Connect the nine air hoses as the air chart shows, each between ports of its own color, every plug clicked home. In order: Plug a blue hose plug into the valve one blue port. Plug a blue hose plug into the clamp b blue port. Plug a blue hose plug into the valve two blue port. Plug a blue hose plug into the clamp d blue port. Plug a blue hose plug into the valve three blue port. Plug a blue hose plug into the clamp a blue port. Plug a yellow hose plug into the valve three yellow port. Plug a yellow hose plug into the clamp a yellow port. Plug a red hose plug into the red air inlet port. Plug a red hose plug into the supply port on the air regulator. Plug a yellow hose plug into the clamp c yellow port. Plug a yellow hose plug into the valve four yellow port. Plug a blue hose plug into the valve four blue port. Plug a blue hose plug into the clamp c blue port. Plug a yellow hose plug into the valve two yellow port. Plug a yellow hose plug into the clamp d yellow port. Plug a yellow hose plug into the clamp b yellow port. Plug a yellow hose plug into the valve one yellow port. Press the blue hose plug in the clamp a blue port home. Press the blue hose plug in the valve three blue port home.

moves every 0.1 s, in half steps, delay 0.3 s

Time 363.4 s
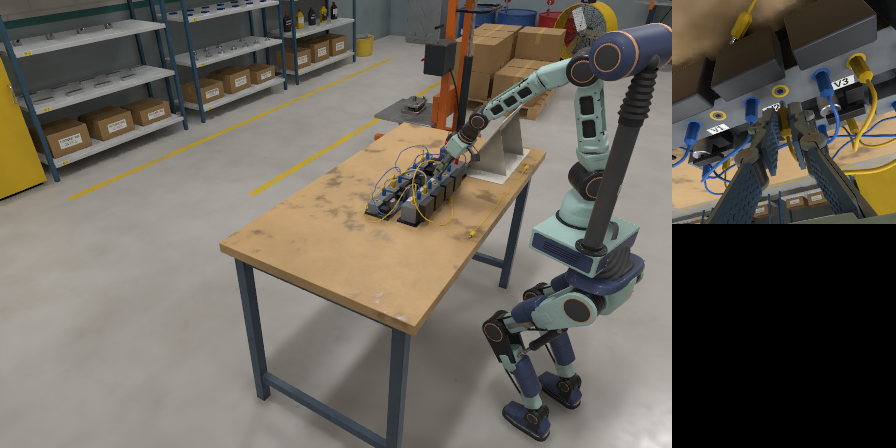C532 R593703666466587536430501429013e674590597

R500500500
hold
R498502500
R498506502498500502500
R498508502
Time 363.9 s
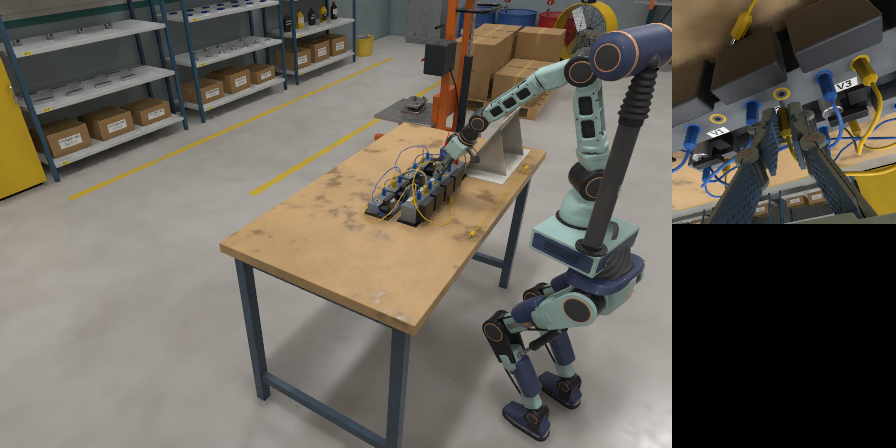C532 R593704666465587536430501429013e673590597

R498508502
R500508502
R500508500
R500508500
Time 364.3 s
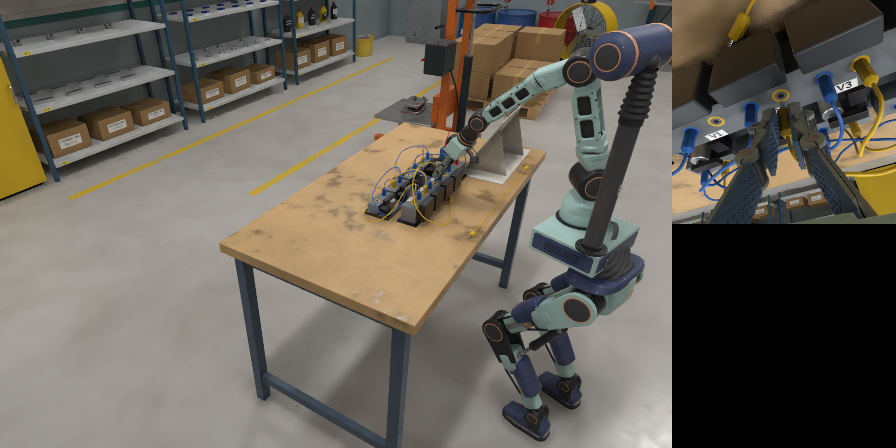C532 R593705666464587535430500429013e672590598

R500510500
R500512500500498500500
R500510500
R500510500
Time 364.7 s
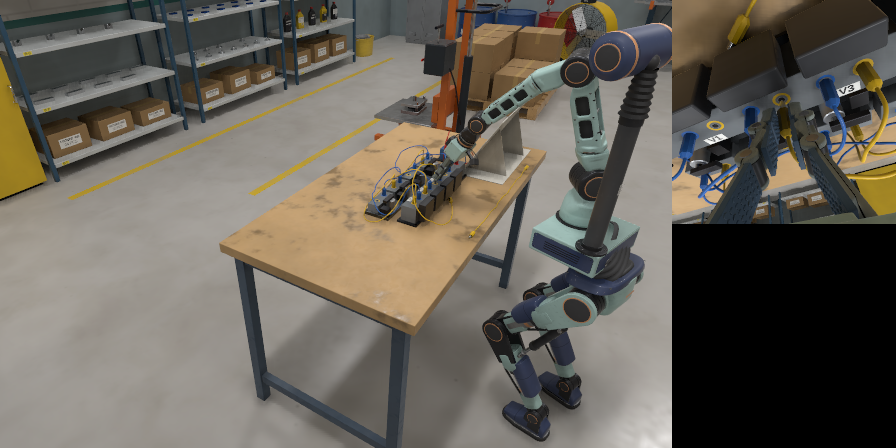C532 R593707667464587535430500429013e671591599

R500514500
R500516500
R500516500
R500516500
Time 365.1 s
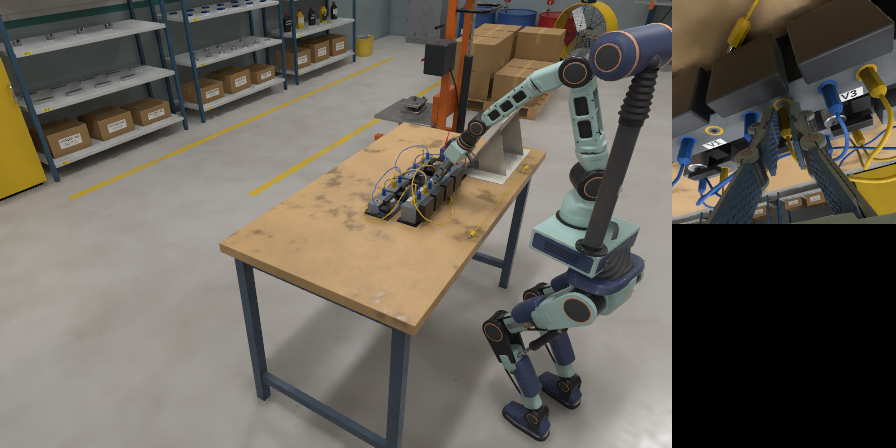C532 R593709667464586535430500428013e669591599

R500520500
R500524500
R500524500
R498524500
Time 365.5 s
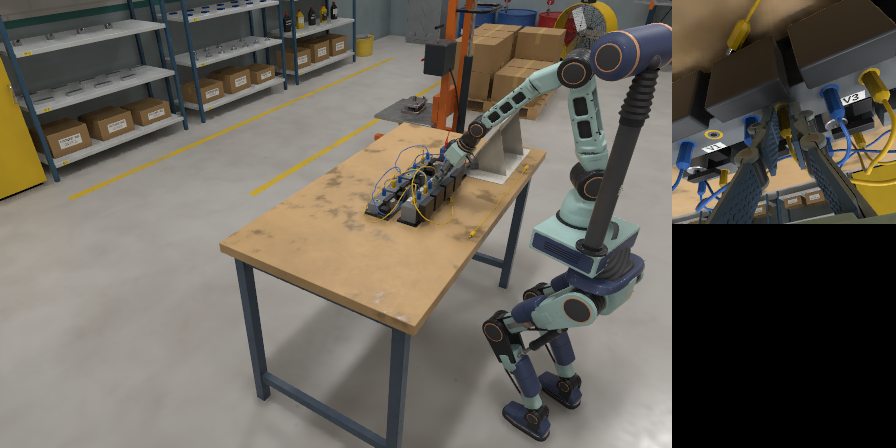C532 R593710667463586535430500428013e669591600

R498530500
R498502502498500498500
hold
hold
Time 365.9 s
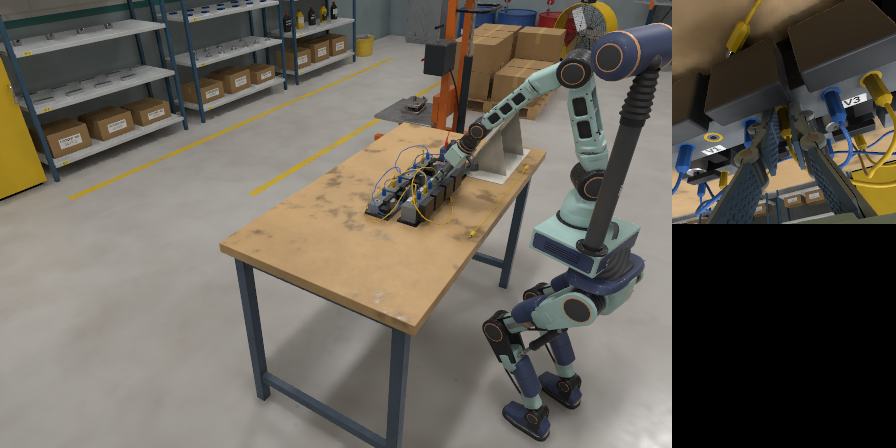C532 R593711667463586536430500428013e668592600

hold
hold
hold
R500500500
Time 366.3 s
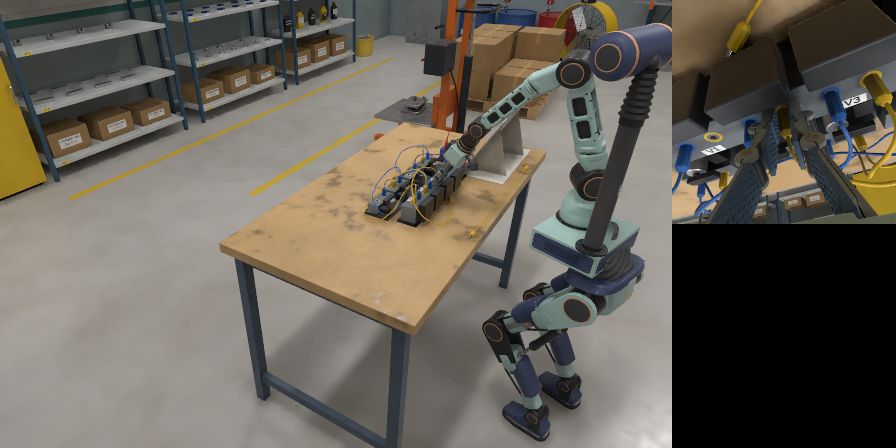C532 R593711667464586535430500428013e668592600

hold
hold
hold
R500500500500500500516
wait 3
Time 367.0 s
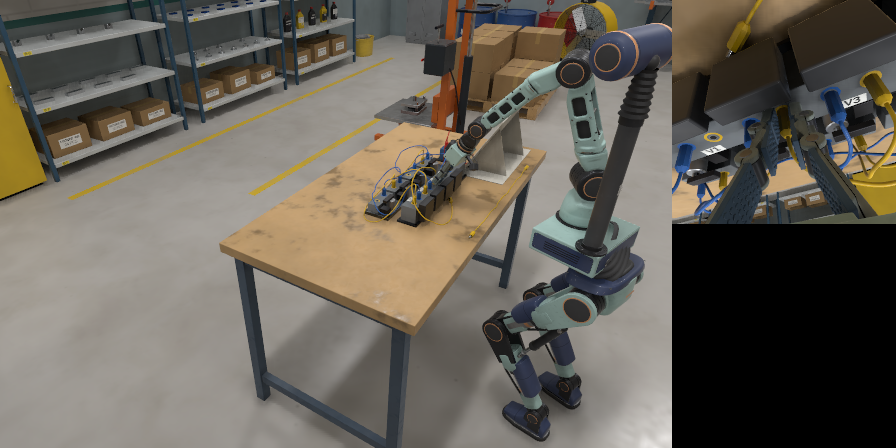C532 R593711667464586535430500428013e668592600

hold
hold
R500496498
R505484493498500498500
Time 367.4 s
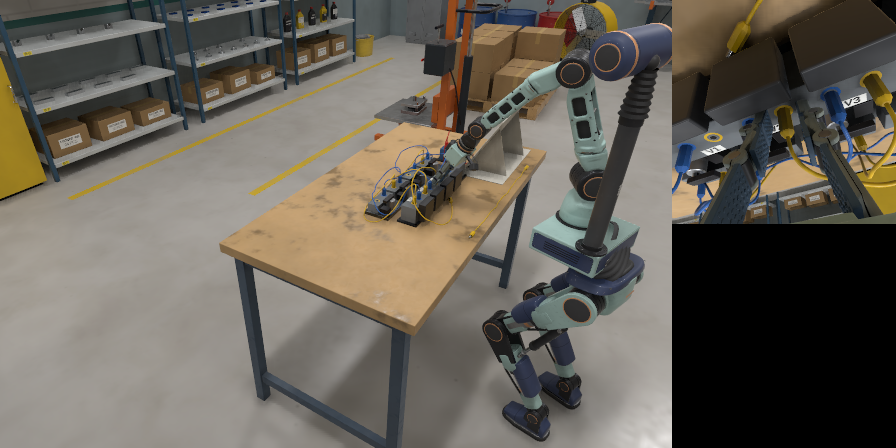C532 R593711667464586535430500428029e668592600

R512474490497496495500
R512468486493486493500
R515470484490480488500
R515474482486474484500
R511482479487470482500
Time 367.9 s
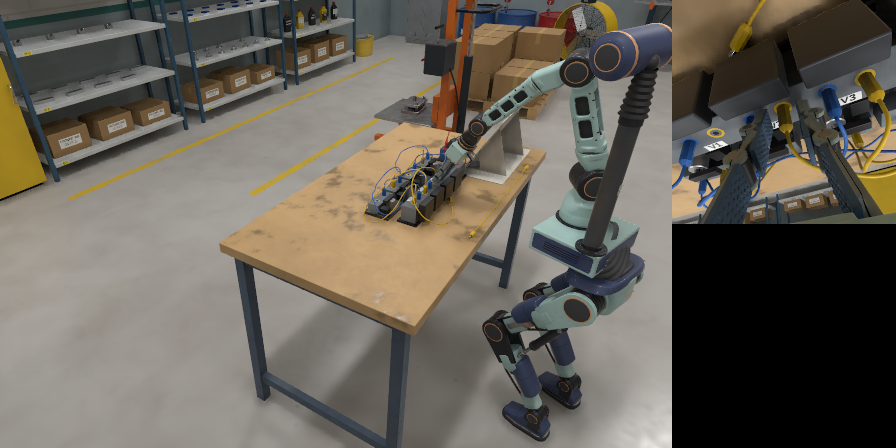C532 R594708665465587534431500427029e671591599

R511490481487470480500
R513492480489470480500
R515494480491470480500
R513496480491472480500
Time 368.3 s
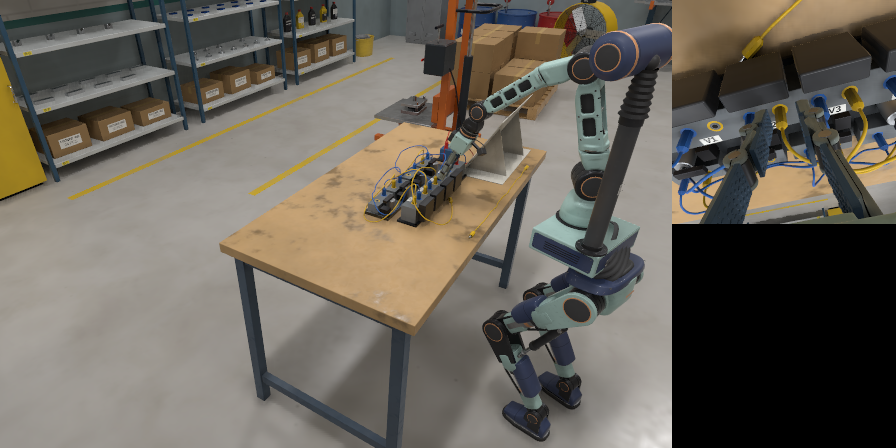C532 R597702661469593520446500416029e676589601

R513498480493472479500
R514500478493470479500
R514500478495470479500
R513500480497470479500
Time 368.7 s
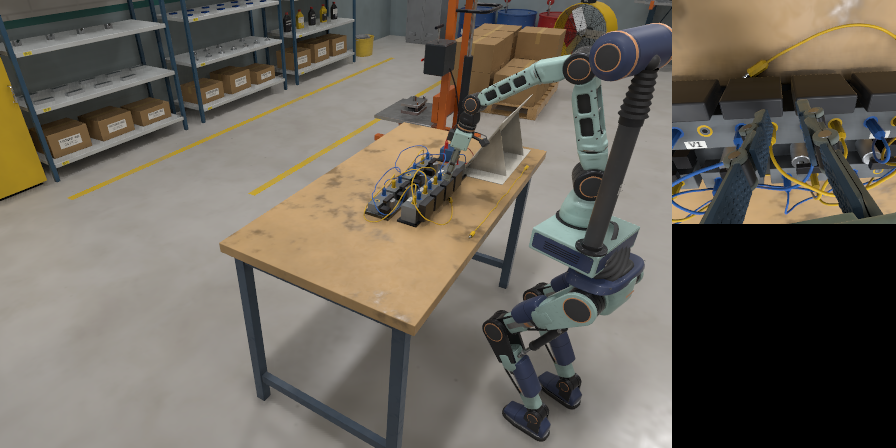C532 R600700657481598507466500406029e674590603

R511500479497470477500
R511502479497470477500
R511502481499470480500
R513502482501472480500
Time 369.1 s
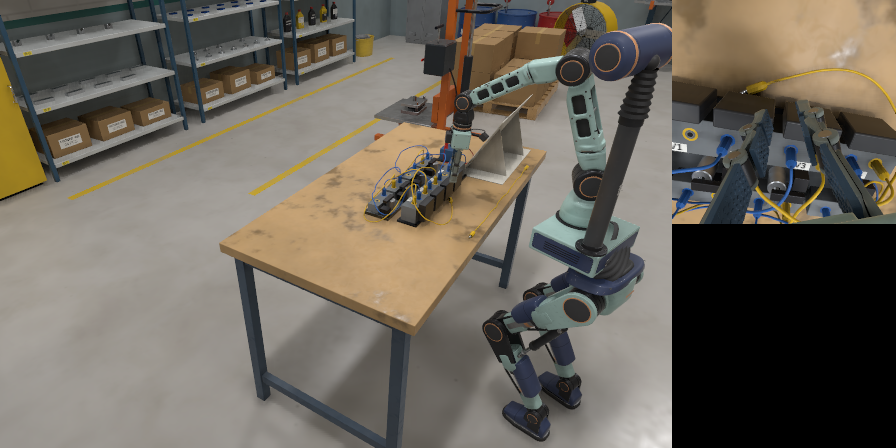C532 R603700652496600501489500401029e669592604

R511504479503470478500
R509506481503470478500
R509504483505470481500
R507506483507470481500
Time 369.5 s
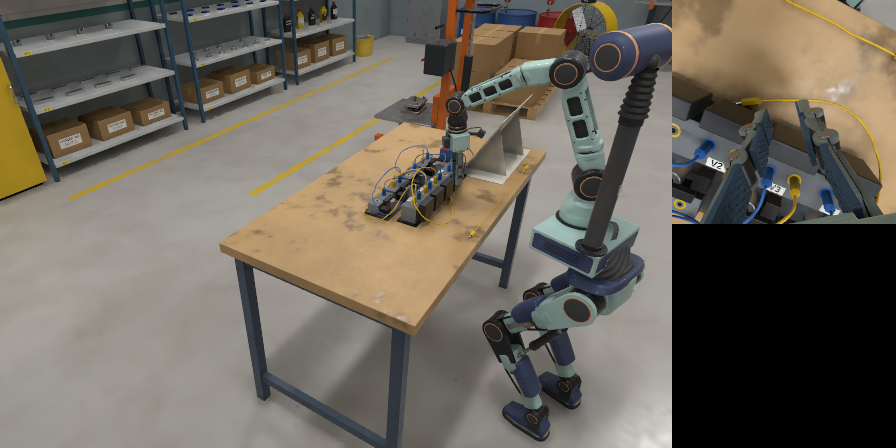C532 R606700648512599501512500401029e664594604

R507508481507470481500
R504510484509470481500
R504512486509470481500
R500514488511470481500
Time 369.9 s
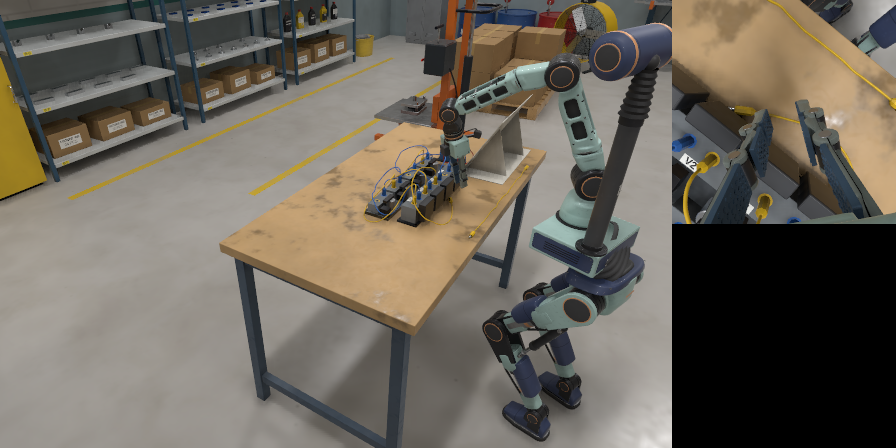C532 R608702644526596510535500406029e660595603

R497516491513470484500
R495516491513470484500e476512474
R495516493513470484500
R495516495515470484500
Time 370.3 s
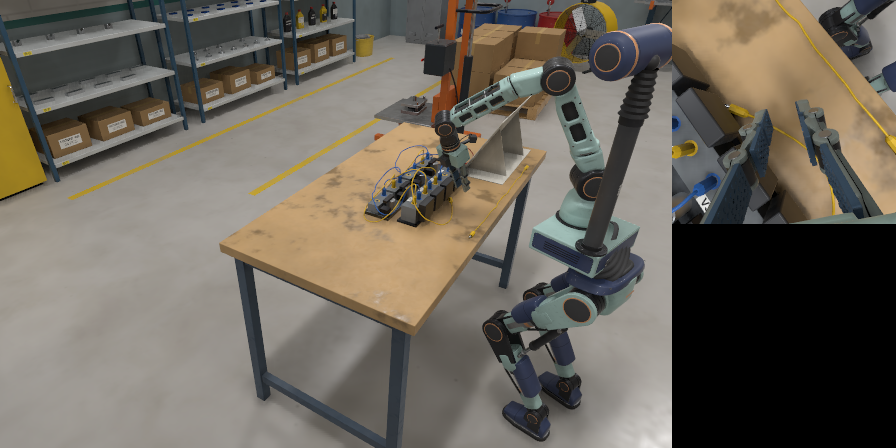C532 R609704641536590524556500417029e656597600

R494516499514470486500
R492516499516470488500
R492516499518468489500
R492516501518468491500
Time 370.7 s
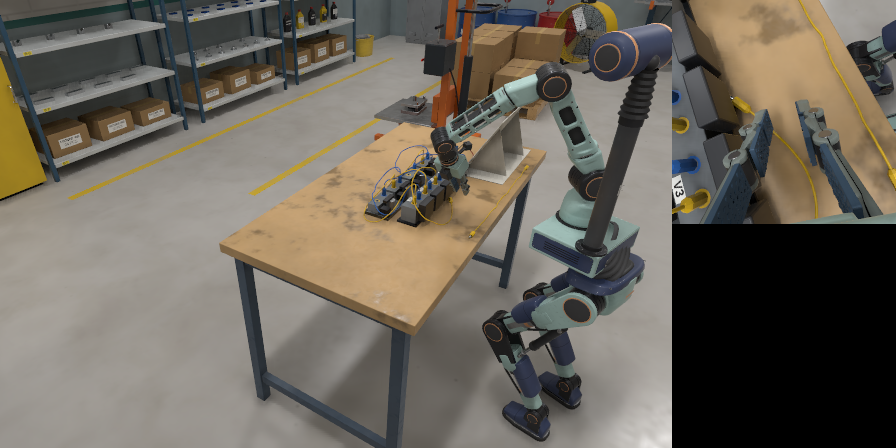C532 R608708639539582541573499432029e650600594

R494516501518470491500
R494516501518470491500
R492516501519470493500
R493516503519470495500
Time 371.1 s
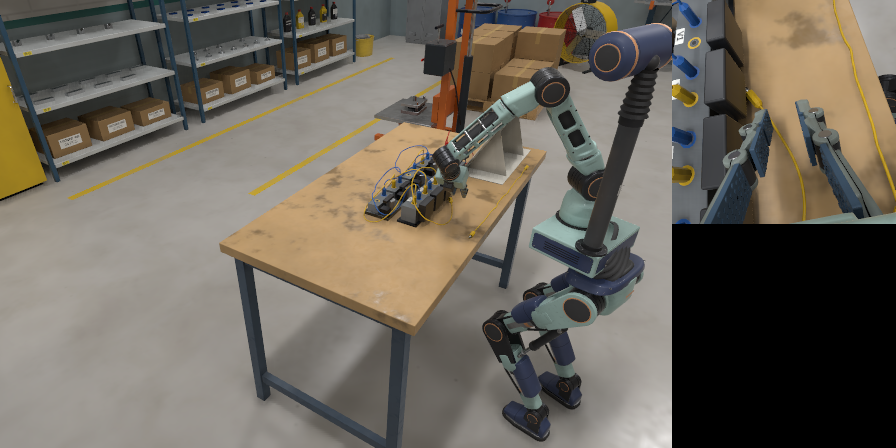C532 R606711639534572560587500451029e647602589

R495516503519470495500
R495518505517472497500
R495524505514478498500
R495526505510484498500
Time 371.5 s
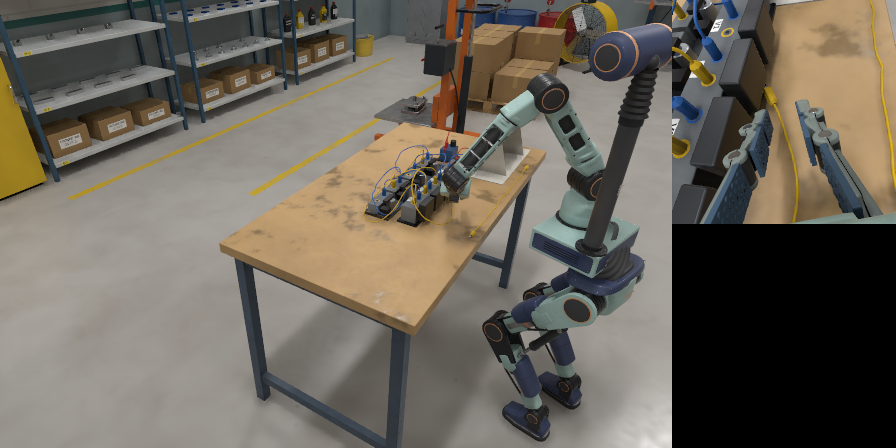C532 R605715640522560576596500472029e644604583

R497524506
R499518506
R499510504500500502500
hold
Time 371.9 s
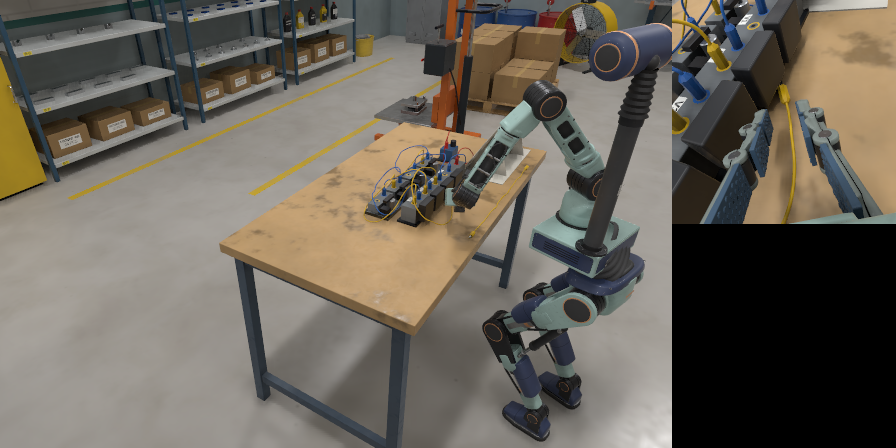C532 R603720641510551586599499489029e640608578

hold
hold
R504506513500500500487
R508516526
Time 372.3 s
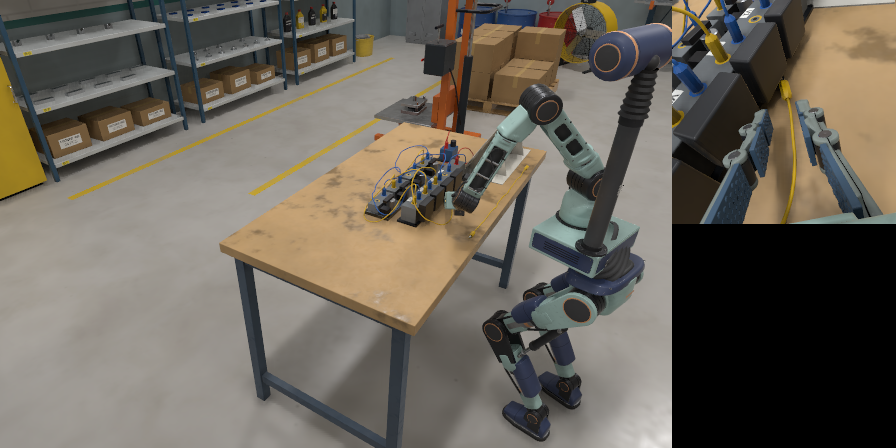C532 R603722642508550586600500490029e638610578

R509522532
R508522530
R503520519
R502516510
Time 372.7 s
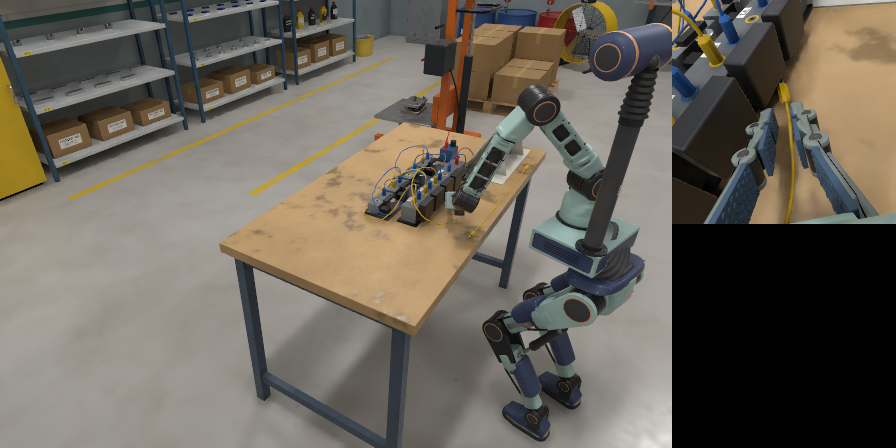C532 R604725646509550586599500490016e637611578

R499510504
hold
R500500500
R500500500500500500484
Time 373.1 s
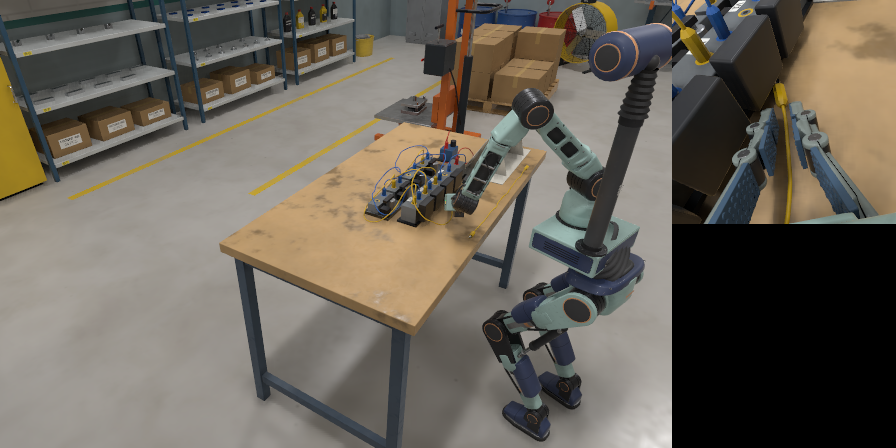C532 R605729649509550586600500490016e634613579

hold
hold
hold
hold
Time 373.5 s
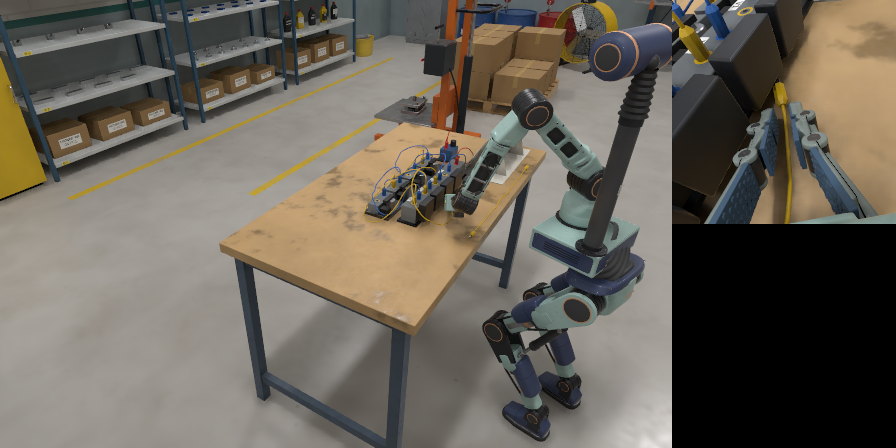C532 R605729649509550586600500490011e634614579

hold
R502500498
R507498491
R515498484
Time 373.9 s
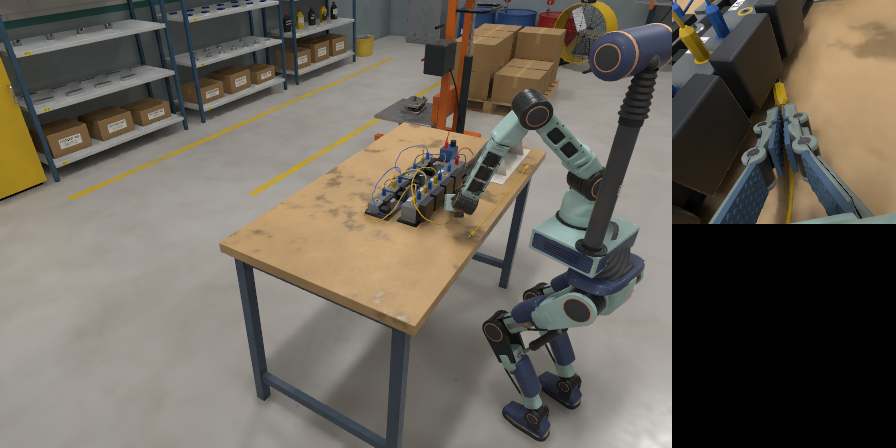C532 R605729649509550586600500490002e634614579

R522498477
R526498474
R522498477
R517498482500500498500
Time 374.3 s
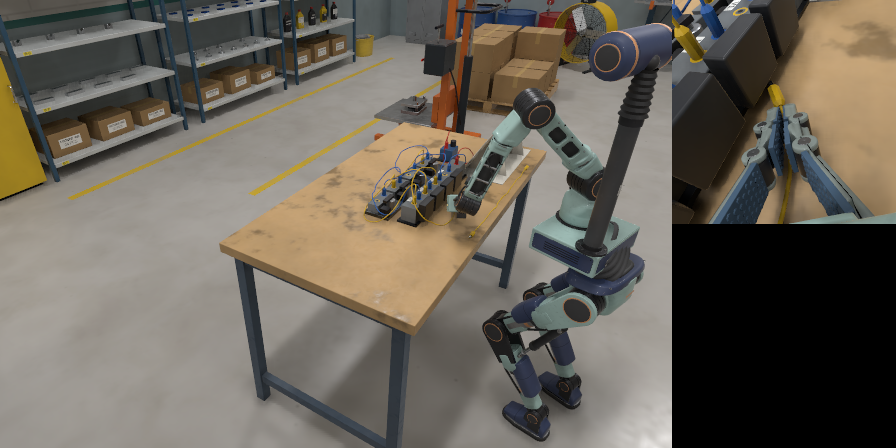C532 R607729647508550586600500490002e635613579

R510500489
R505500497500500500526
hold
hold
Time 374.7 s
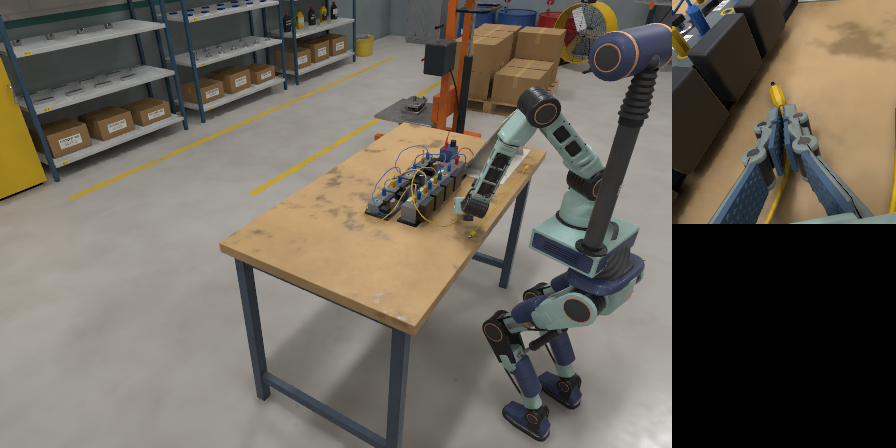C532 R612728642508550586600500491002e637611577

hold
hold
hold
hold
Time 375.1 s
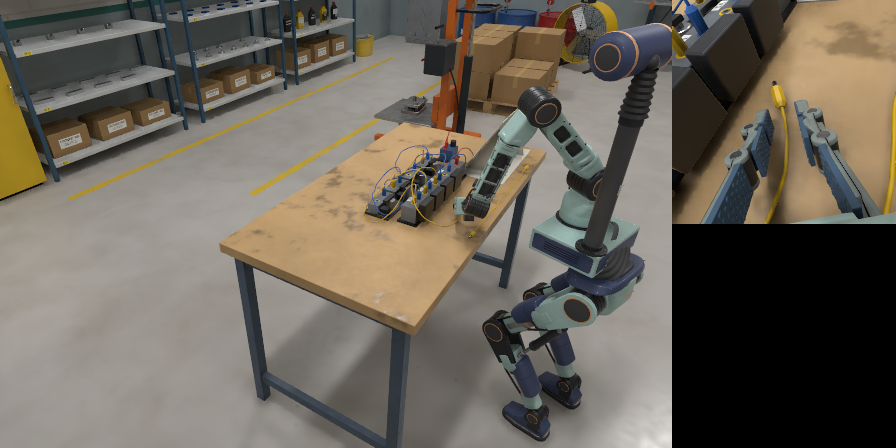C532 R612728642508550586600500491029e637611576

hold
R501500518500494500495e503498496
R502500537500488500500
R502502539500488500500
R501502533500492500500
R501504520
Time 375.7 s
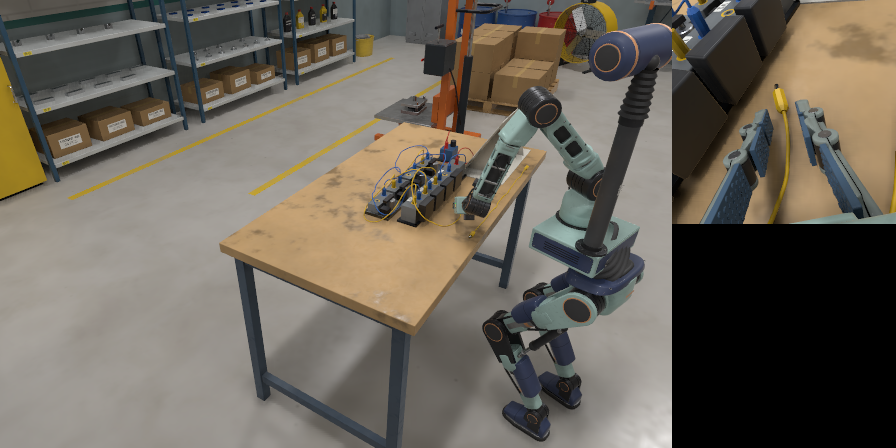C532 R612728645506550586600500494026e637611576

R500506510
R499506504
hold
hold
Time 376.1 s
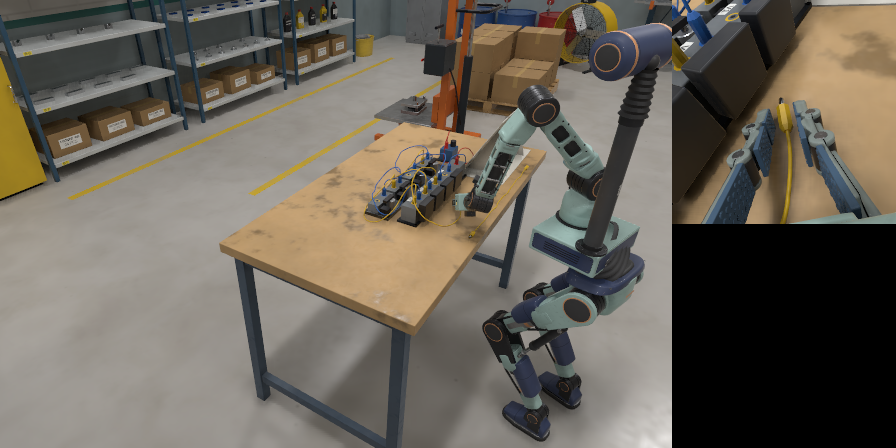C532 R612729651501550587600500498024e637611578

R500500500500500500476
hold
hold
hold
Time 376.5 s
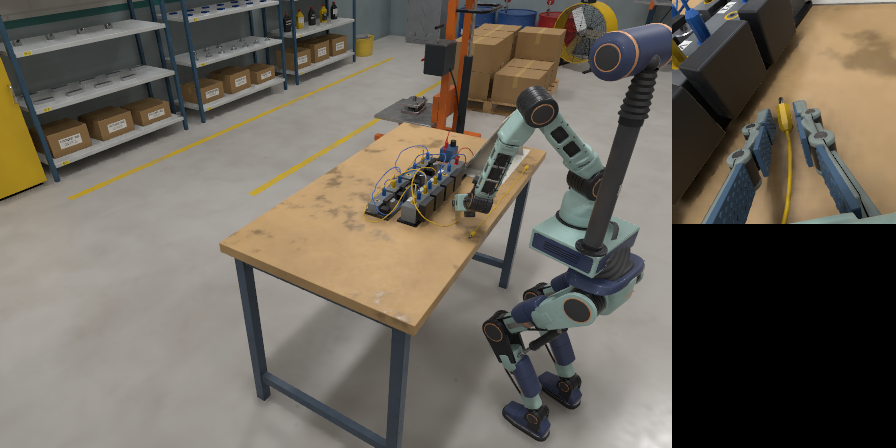C532 R612730651501550587600500498023e636612578

hold
hold
hold
hold
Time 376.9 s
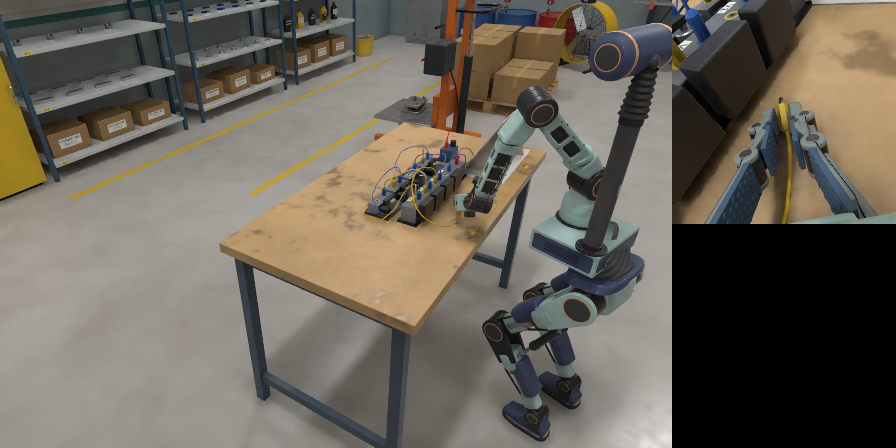C532 R612730651501550587600500498013e636612578

R500488498496504499500
R501476496492510501500
R499462494488518502500
R496454487484526502500
R493450481479530503500
R491452476479530505500
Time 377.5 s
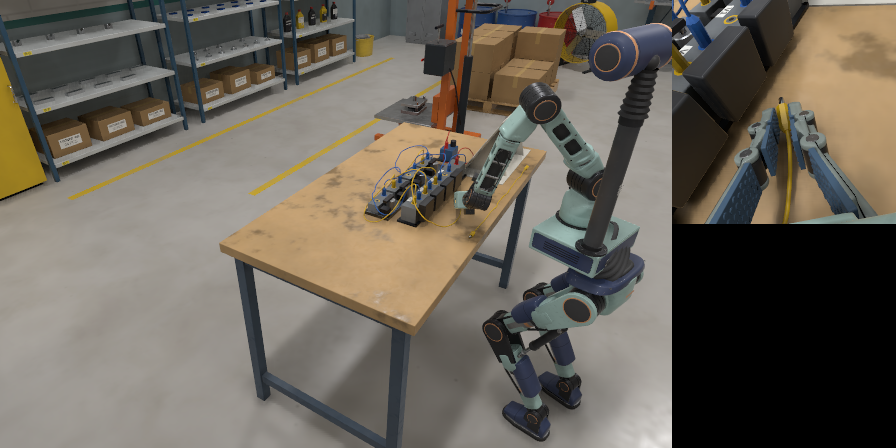C532 R612727651504553585600500495013e639608580

R492452472479530505500
R490452470481532507500
R486452470481532507500
R484454471481530507500
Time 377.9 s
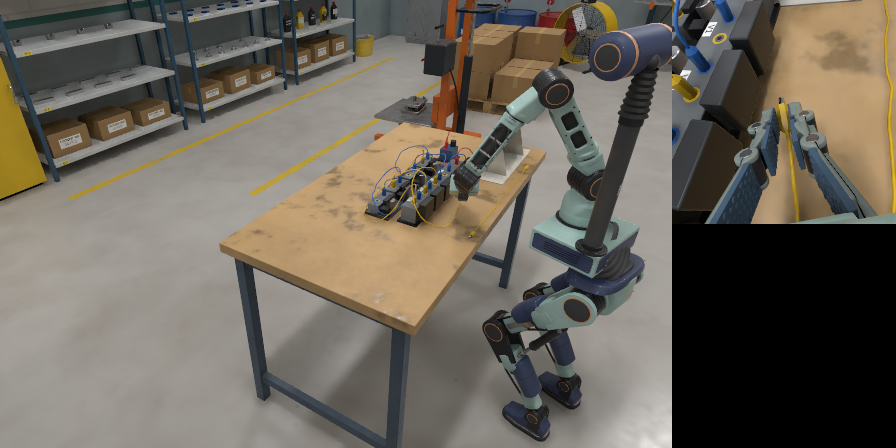C532 R611717647519565574597500475013e649601587

R483456469482530509500
R479456468484532512500
R475456468484532512500
R471458467484532514500
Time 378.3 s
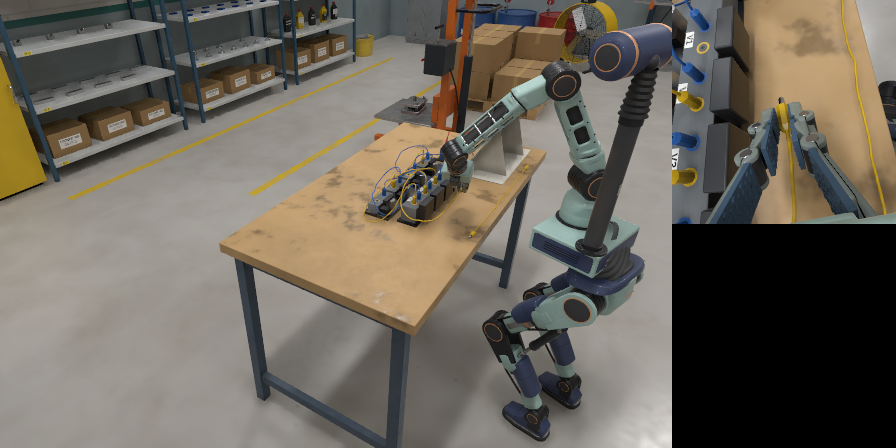C532 R608706640531576557588500453013e655597591

R467460467484532514500
R462460468486530514500
R457462467485530516500
R455466467487530518500
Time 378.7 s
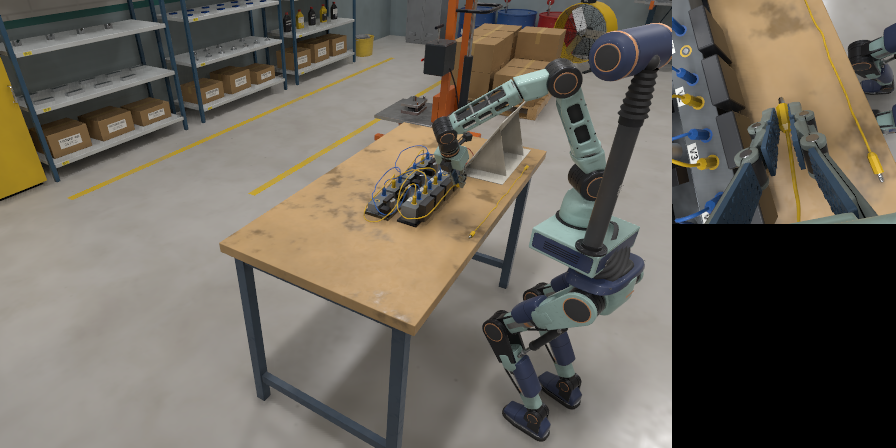C532 R603696632534586538574500433013e656596593

R452470470489530519500
R446470469489532519500
R442472471489532519500
R439474472491530519500
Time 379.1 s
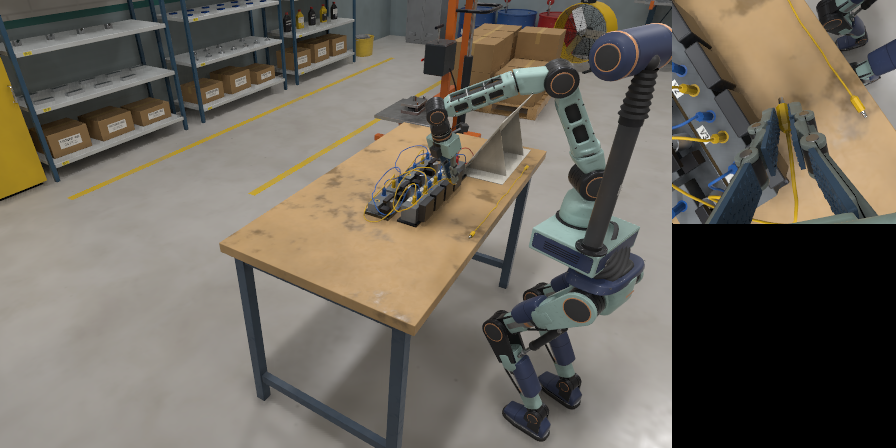C532 R594688625530593521557500418013e655597595

R439478474493530521500
R435482476493530521500
R432484479495530521500
R428488483497530522500
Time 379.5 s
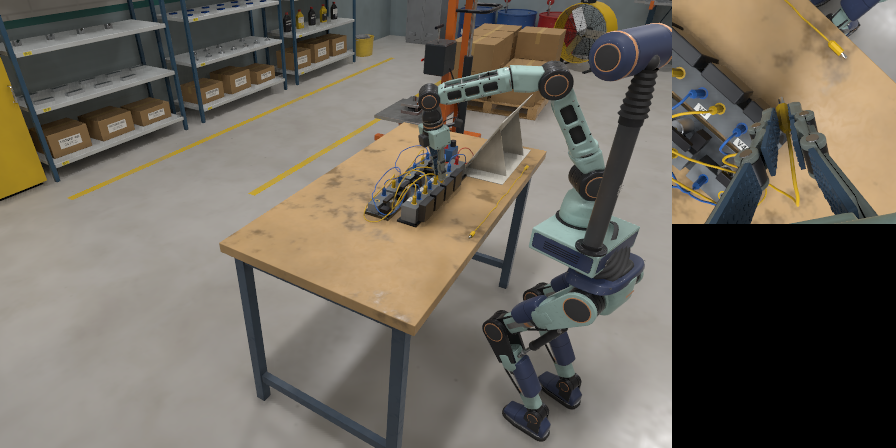C532 R581681619521598508536500407013e652599596

R427490487498530524500e483512491
R424496494498530524500e481512491
R422504506500530524500
R426512519500528524500
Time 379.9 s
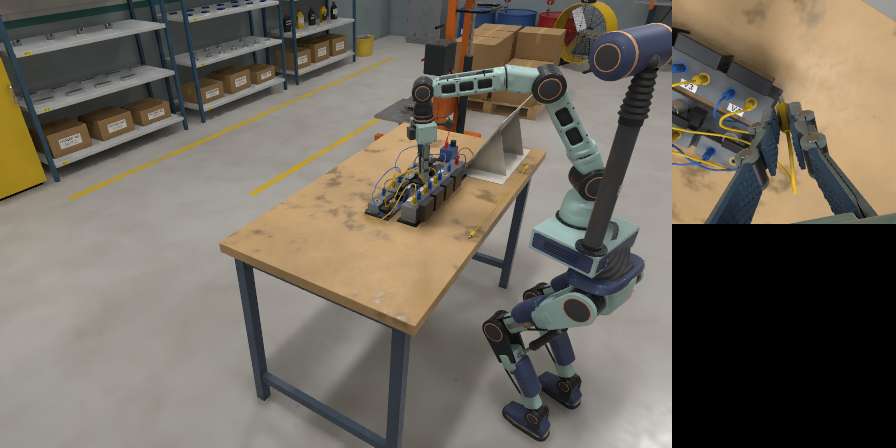C532 R566677614506600501513500401013e648601596

R436522535502528525500
R444530548504530525500
R457540556507530523500
R466546562509528524500
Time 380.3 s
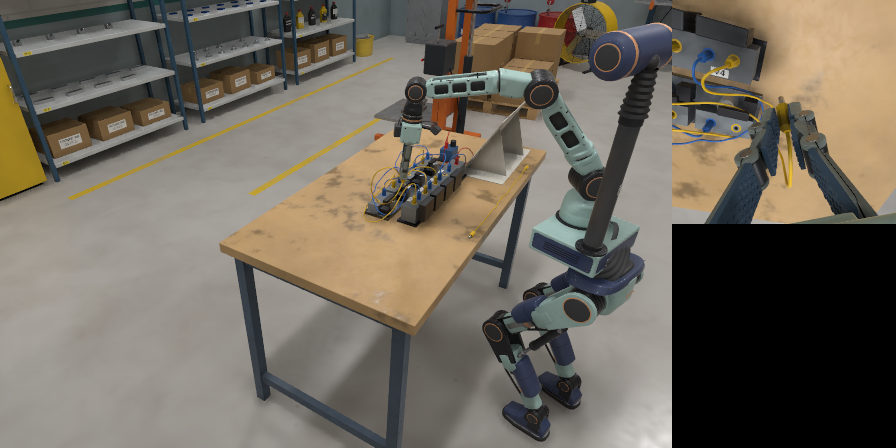C532 R550678615489599501490500400013e643605595

R476550565509528524500
R482554566510528524500
R488558563513526522500
R493558556511524520500
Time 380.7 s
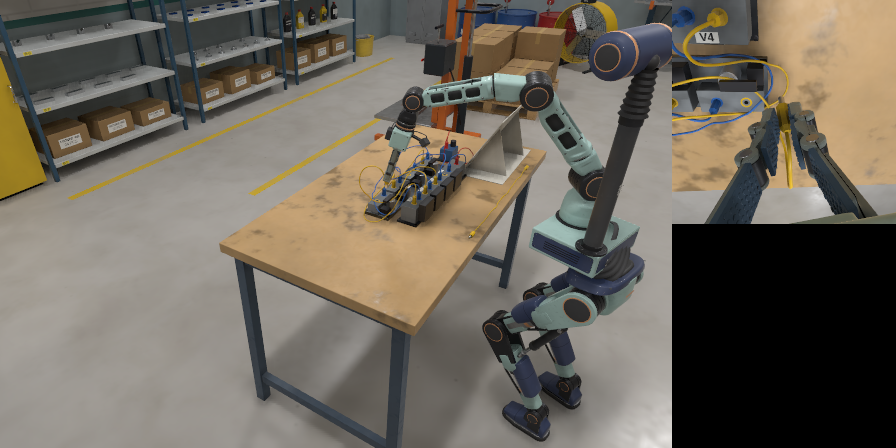C532 R539686626474596509468500405013e641606596

R497556544510520516500
R501552533509514509500
R501540518505506505500
R500526510
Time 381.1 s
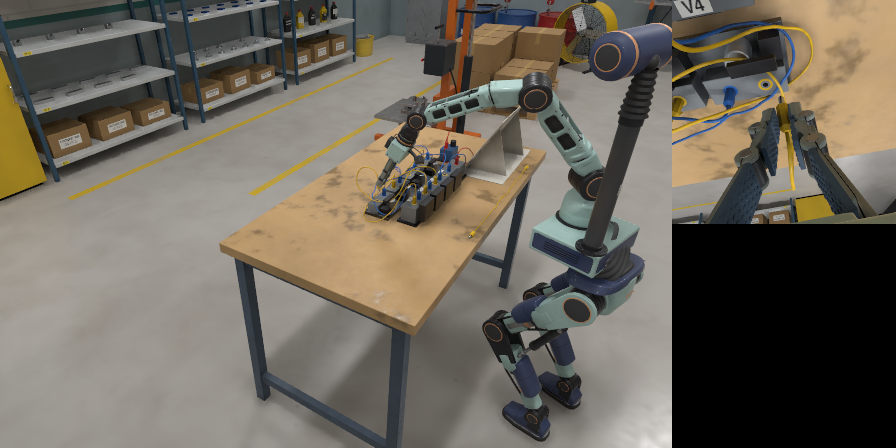C532 R535699640461590522449499414013e640607595

R501512504
hold
hold
hold
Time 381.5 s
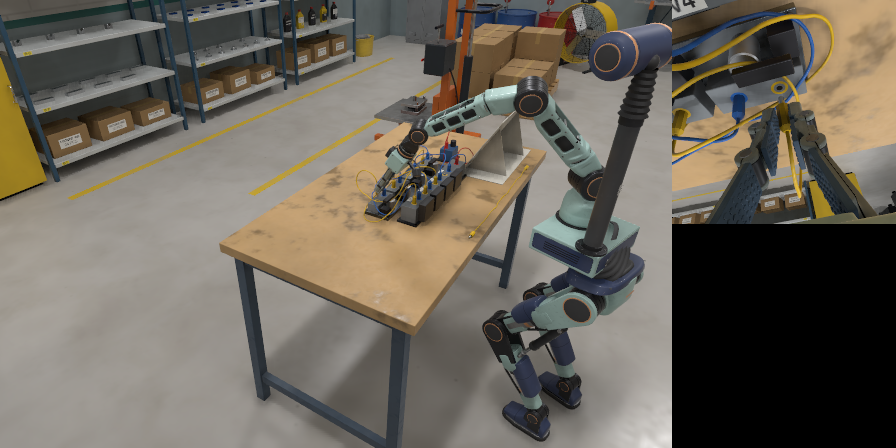C532 R535707645459587528444500417013e637609594

R500502500
R498506500500502500500
R498510500
R498510500
R500510500
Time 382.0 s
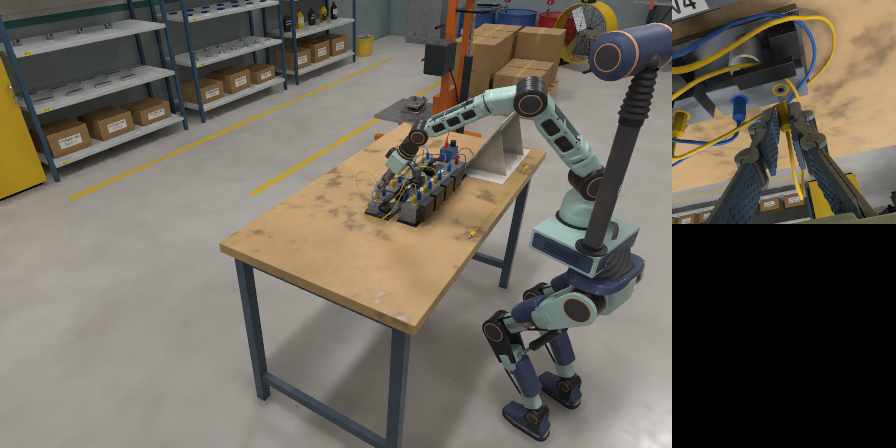C532 R535708645459587528444500417013e637609594

R502510498
R502510498
R500510500
R500512500
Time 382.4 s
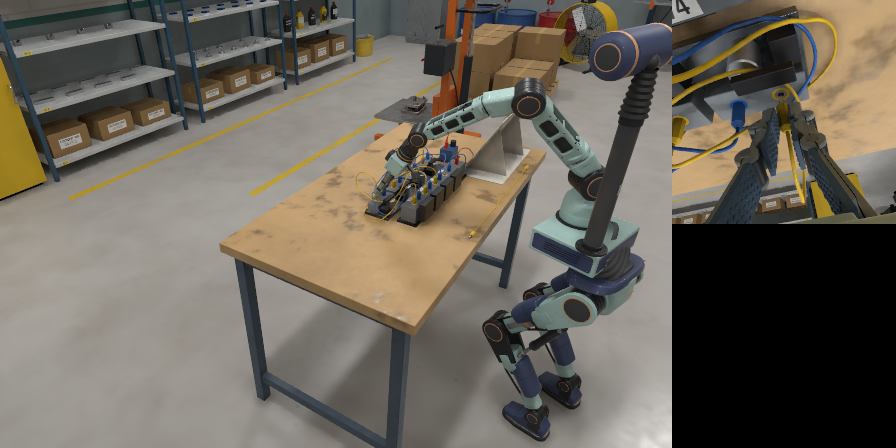C532 R535711645459587529443500418013e636610594

R500512500
R500514500
R500518500
R500518500
